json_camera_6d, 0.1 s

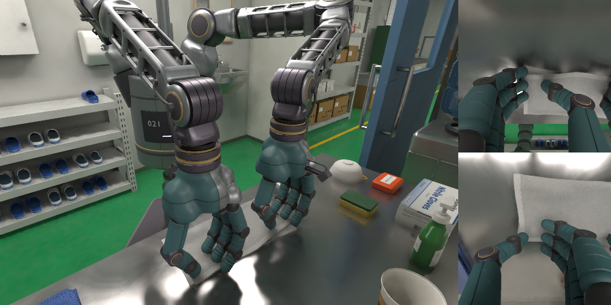R -52 235 580, 2 92 40, 76 -27 59, 31, tips 0 -31 232, 37 28 234, 0 28 235, -37 28 234. L 135 172 718, -1 91 42, -76 27 -59, 31, tips 0 31 232, 37 -28 235, 0 -28 235, -37 -28 235. Camera 493, 1 -91 -42
{"right": {"position": [-0.052, 0.235, 0.580], "rotation": [-0.649, -0.290, 0.704, 0.761, -0.269, 0.590], "gripper": 0.031, "thumb": [0.000, -0.031, 0.232], "index": [0.037, 0.028, 0.234], "middle": [0.000, 0.028, 0.235], "ring": [-0.037, 0.028, 0.234]}, "left": {"position": [0.135, 0.172, 0.718], "rotation": [0.646, 0.326, -0.690, -0.763, 0.266, -0.589], "gripper": 0.031, "thumb": [0.000, 0.031, 0.232], "index": [0.037, -0.028, 0.235], "middle": [0.000, -0.028, 0.235], "ring": [-0.037, -0.028, 0.235]}}

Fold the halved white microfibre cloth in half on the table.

{"right": {"position": [-0.052, 0.236, 0.580], "rotation": [-0.649, -0.291, 0.703, 0.761, -0.269, 0.590], "gripper": 0.031, "thumb": [0.000, -0.031, 0.232], "index": [0.037, 0.029, 0.234], "middle": [0.000, 0.028, 0.235], "ring": [-0.037, 0.029, 0.234]}, "left": {"position": [0.136, 0.172, 0.718], "rotation": [0.646, 0.327, -0.690, -0.763, 0.266, -0.589], "gripper": 0.031, "thumb": [0.000, 0.031, 0.232], "index": [0.037, -0.028, 0.235], "middle": [0.000, -0.028, 0.235], "ring": [-0.037, -0.028, 0.235]}}
